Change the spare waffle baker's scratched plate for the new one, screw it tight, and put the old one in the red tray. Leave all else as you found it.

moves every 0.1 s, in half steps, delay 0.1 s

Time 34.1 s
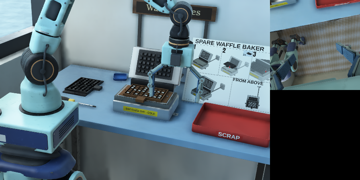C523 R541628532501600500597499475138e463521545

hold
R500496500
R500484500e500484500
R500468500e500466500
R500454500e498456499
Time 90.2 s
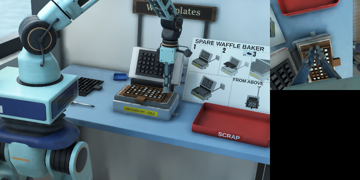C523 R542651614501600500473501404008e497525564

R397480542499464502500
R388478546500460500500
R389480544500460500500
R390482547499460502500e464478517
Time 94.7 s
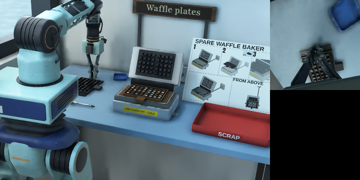C523 R457674702500600501594500465008e460571621

hold
R500500500500500500522
hold
hold
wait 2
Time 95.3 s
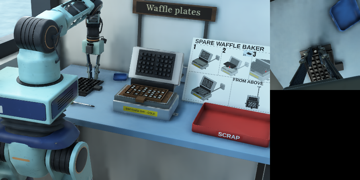C523 R457674702500600501594500465028e460570621

hold
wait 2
R500480500
R500460500
R500454500
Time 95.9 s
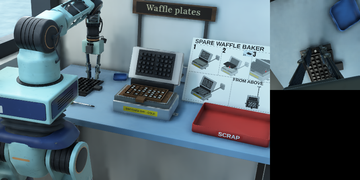C523 R457672702500600500594500465030e460569620

R500460500
R502476501
hold
R500500500
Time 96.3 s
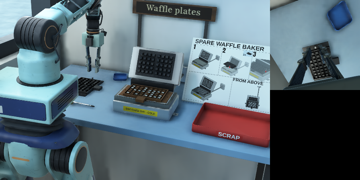C523 R458664702500600501594500465030e461564619

hold
hold
B497496500
B493489500
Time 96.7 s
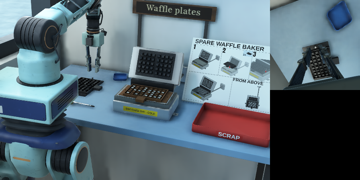C523 R458664702500600500594500465030e461564619

B488482500
B484476500
R500500500 B481471500
B479469500
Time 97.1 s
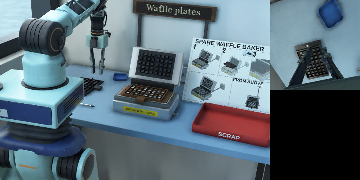C523 R464664694500600500594500465030e466564613

B478467500
B480469500
B482473500
B485477500
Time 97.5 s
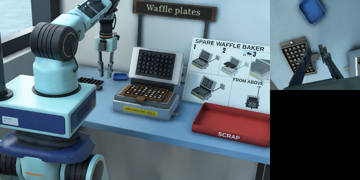C523 R476664682500600501594500465030e478564600

B489483500
B494491500
hold
hold
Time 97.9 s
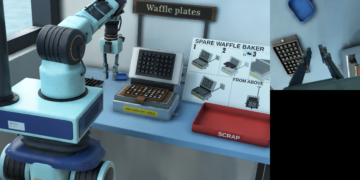C523 R481664676500600501594500465030e484564593

hold
hold
hold
R500488484500500500520
R496474466
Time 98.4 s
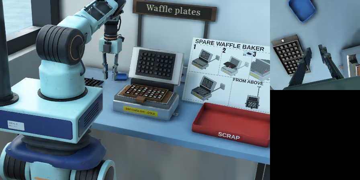C523 R480664677500600501594500465030e484564594

R495456443
R496446425
R497438409
R500438404497498501500
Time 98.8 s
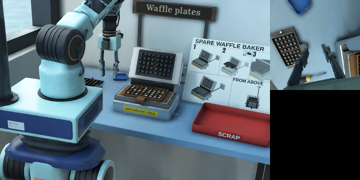C523 R480655665501600501594500465050e489546586

R509444400e526414428
R523456399e530428425
R541474399
R554488402
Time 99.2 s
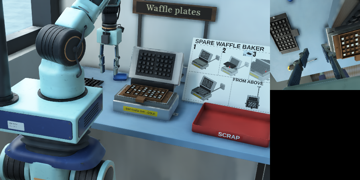C523 R482644643501600501594500466050e494526570

R566502408
R575512413
R577520417497498501500
R577522421e538494448
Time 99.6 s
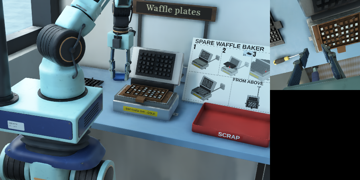C523 R496644623500600501594500466050e500517555

R572520426
R565518431
R550512445
R534508464
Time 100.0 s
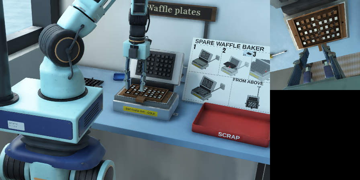C523 R512648606500600500594500467050e507516544

R516504484
R506502497
hold
hold
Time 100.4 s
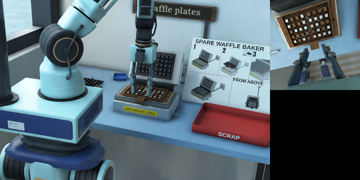C523 R516649601500600500594500467050e509516541

R499518502
R498536504
R498540504
R499532502
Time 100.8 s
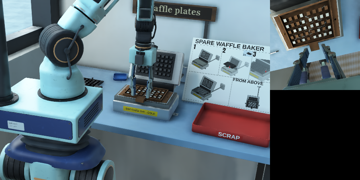C523 R516653601500600500594500467050e510518544

R498518499502500501500
hold
hold
hold
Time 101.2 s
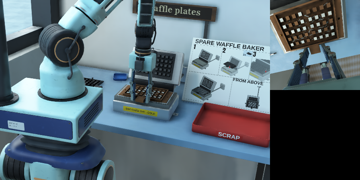C523 R516658602500600500594500467050e511520546

R500500500500500500460
R500500500500500500460
R500500500500500500460
R500500500500500500460
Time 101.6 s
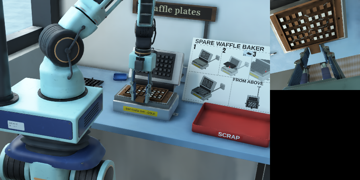C523 R516658602500600500594500467040e511520546

hold
hold
hold
hold
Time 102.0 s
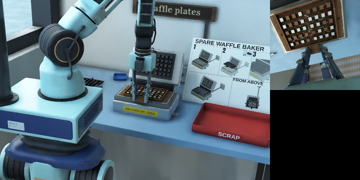C523 R516658602500600500594500467035e511520546

R502478501
R503454504
R506428515501500498500e485470469
R507410520
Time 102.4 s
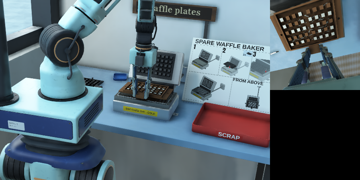C523 R516651602499600499594500467035e510518544

R508404518
R503406511
R503424504
R500448500
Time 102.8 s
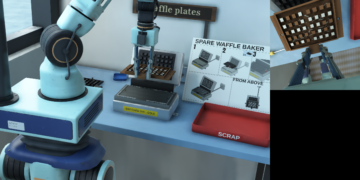C523 R517631605500600499595500467035e504511537

R500472500
hold
hold
hold
R517500489
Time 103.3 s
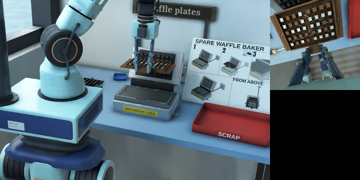C523 R517627605500600499594500467035e502508535

R538504473e515502476
R561508456504500500500
R575510443
R583512436503502499500
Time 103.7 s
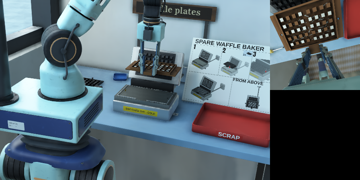C523 R525628600500600499595500468035e505509530

R586512438502502496500
R587514440502502496500
R588518443e536526467
R594524449
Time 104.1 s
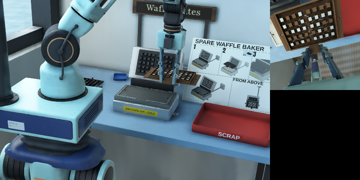C523 R544632586500600500594500467035e510511523

R594530458
R596534466502502496500
R594538474
R596542479
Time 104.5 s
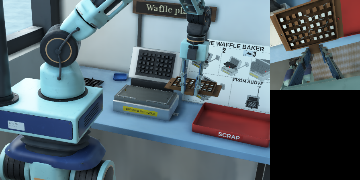C523 R564638576500600499594500466035e520520518

R594544485504502497500e553570499
R595546488e553578504
R597550489e545580509
R592550491e542582516
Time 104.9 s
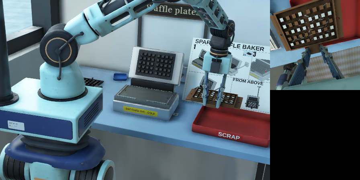C523 R586649572499600499594501465035e532536519

R581552494e534582516
R555560496e525572516
R526564498e517554511
R508554502e512538507
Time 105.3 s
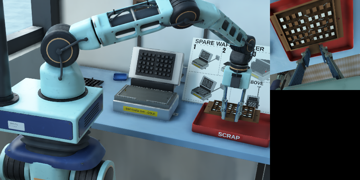C523 R603662570499600499594501465035e539555523

R503542504e509526505
R499532502e508518502
R499520502e507512499
R499508502e505506498
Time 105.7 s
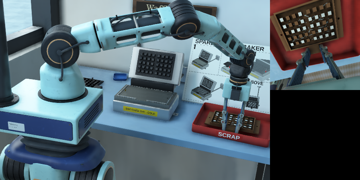C523 R604673570500600499594500465035e541562524

Re503502499
hold
hold
R500498500
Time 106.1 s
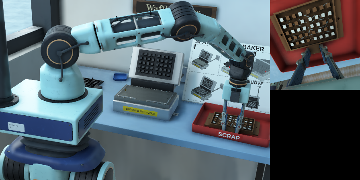C523 R604674570500600500594500465035e541563524

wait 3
R500498500501500498517
R500500500500500500500
hold
hold
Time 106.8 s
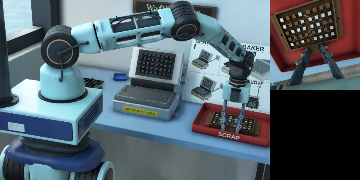C523 R604674570500600500594500465042e541563524

R500502500
hold
hold
hold
R497476501500500500497
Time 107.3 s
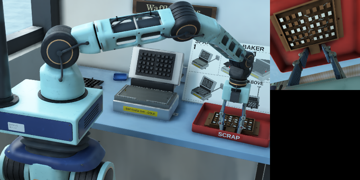C523 R604674570500600500594500465053e541563524

R493452501
R471428503500492500500
R447422505499484502500
R420424509499478502500
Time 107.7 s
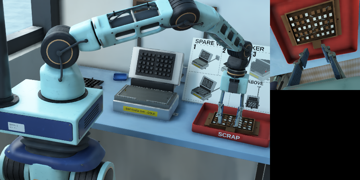C523 R600663570501600500595499469050e539554522

R398430512501474503500e459406471
R391434511501472503500e454412472
R390436513499470502500e451420480
R388442521499470502500
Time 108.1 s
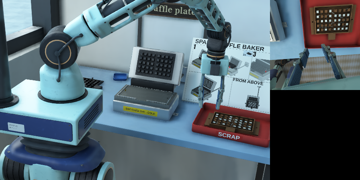C523 R578647573501600500599499488050e530534517

R389450528499470502500
R389460540500468504500
R388470551500468504500
R391482561498470504500e474478527
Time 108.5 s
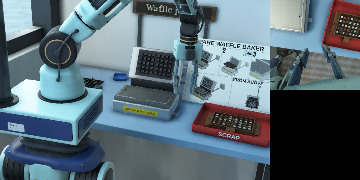C523 R554637580501600500599499511050e518519516

R394490570499470502500e484490534
R399496572501470503500
R401498573501470503500
R400500575499472502500
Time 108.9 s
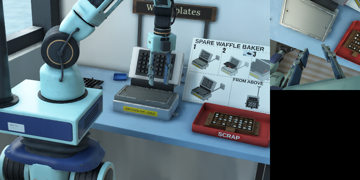C523 R530635595500600500594500534050e513515524

R397502576500472500500
R401504578502470501500e493516562
R404508580501470503500e498526567
R413518585501470503500e495536577
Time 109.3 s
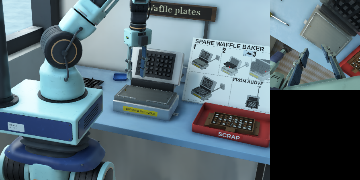C523 R508636612500600500584500554050e510516538

R417528589502470501500e493544583
R424536593502470501500e490554590
R433544593503470499500e485562590
R438552596503470499500
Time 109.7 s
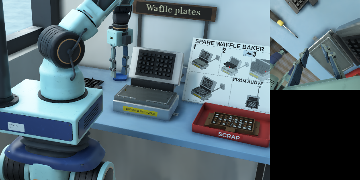C523 R491642632499600499570501572050e508526556

R443554596502472501500
R444556599502472501500
R446556598503472499500
R447556594503472499500
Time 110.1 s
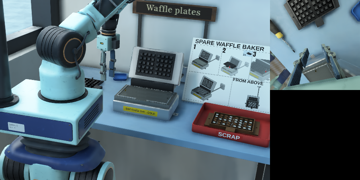C523 R477654653499600498552502585050e502544576

R452550588504474500500
R465538568504480500500
R478526545503486499500
R489512524
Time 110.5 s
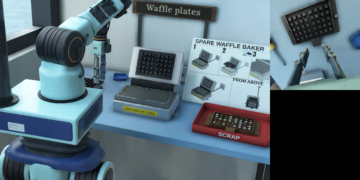C523 R468664670499600498537502593050e489562591

R498502508
hold
hold
R500512500503500499500
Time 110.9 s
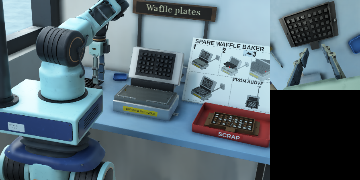C523 R467665672500600499535501594050e486565592

R500526500
R501536498e507522499
R502538501502500501500
R500534500
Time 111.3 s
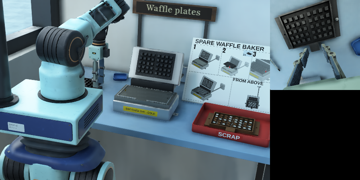C523 R467671672500600500535500594050e487567593

R500524500
R500512500
hold
hold
